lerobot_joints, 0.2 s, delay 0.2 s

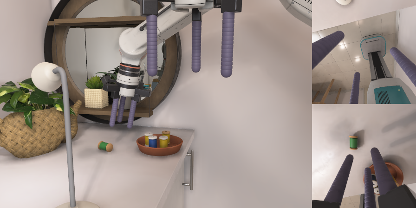R joints 130 2 1 72 10 -54 -13, 778 -259 90, 21 -2 -98, 46 -88 11, 48. L joints 139 33 66 105 97 104 -151, 508 83 281, 0 0 -100, 0 -100 0, 116. Torso joints 746. Camera 443 550 307, 26 -95 -18, -97 -26 -1
{"right_j1.pos": 130.3, "right_j2.pos": 2.0, "right_j3.pos": 0.8, "right_j4.pos": 72.1, "right_j5.pos": 10.4, "right_j6.pos": -53.6, "right_j7.pos": -12.8, "right_grip.pos": 41, "left_j1.pos": 138.7, "left_j2.pos": 32.6, "left_j3.pos": 65.8, "left_j4.pos": 104.8, "left_j5.pos": 96.8, "left_j6.pos": 104.1, "left_j7.pos": -150.7, "left_grip.pos": 100, "t1.pos": 746.3}

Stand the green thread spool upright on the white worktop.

{"right_j1.pos": 118.1, "right_j2.pos": -0.8, "right_j3.pos": -0.9, "right_j4.pos": 51.2, "right_j5.pos": 16.4, "right_j6.pos": -66.6, "right_j7.pos": 2.7, "right_grip.pos": 41, "left_j1.pos": 138.8, "left_j2.pos": 32.6, "left_j3.pos": 65.8, "left_j4.pos": 104.9, "left_j5.pos": 96.9, "left_j6.pos": 104.1, "left_j7.pos": -150.6, "left_grip.pos": 100, "t1.pos": 746.4}
